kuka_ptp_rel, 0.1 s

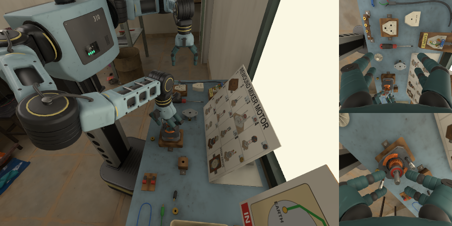R joints 78 34 -99 106 -105 77 -85, 417 -88 116, 1 0 -100, 94 -34 1, 33, tips 19 -25 109, 19 25 109, -19 25 109, -19 -25 109. L joints 81 64 -79 122 -92 95 73, 403 228 252, 0 0 -100, 97 25 0, 90, tips 19 53 131, 19 -53 131, -19 -53 131, -19 53 131. Torso joints 778. Base. Camera 611 -478 619, -29 65 -70, 94 34 -7

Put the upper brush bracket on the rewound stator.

R: PTP_REL {A1 0.97, A2 0.33, A3 0.77, A4 0.89, A5 1.07, A6 1.11, A7 0.20}
R: GRIP(33.2)
L: GRIP(89.5)
